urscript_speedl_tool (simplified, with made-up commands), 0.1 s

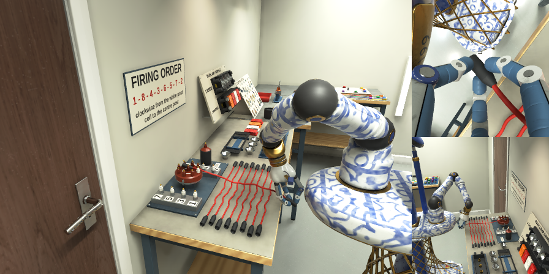R 294 586 828, 32 94 -15, -85 35 39, 16, tips 0 -18 148, 14 7 147, -13 6 147. Base. Camera 623, -1 37 93, 100 3 0

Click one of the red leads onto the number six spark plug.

speedl(in_tool([0.016, 0.000, -0.191, 0.03, -0.08, -0.25]), a=5)
rq_move(253)
set_thumb([0.000, 0.000, 0.000])
set_index([0.000, 0.000, 0.000])
set_middle([0.000, 0.000, 0.000])
set_base([0.000, 0.000, 0.00])
